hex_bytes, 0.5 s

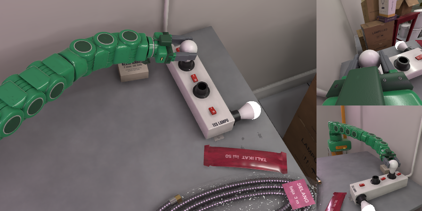R 146 1264 1026, 96 21 16, 17 -1 -99, 58. Camera 2169, 3 84 53, 100 -3 0

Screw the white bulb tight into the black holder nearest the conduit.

7F28098055DB7F48643B1
